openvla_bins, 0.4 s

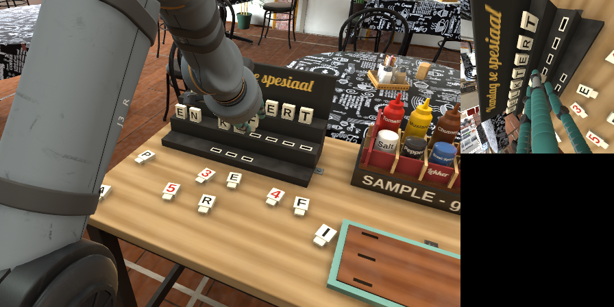R 47 -85 764, 25 15 96, 65 71 -27, 35. Base. Camera 511, 1 -81 -58

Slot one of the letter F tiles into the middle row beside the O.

135 129 143 148 142 123 53 128 128 128
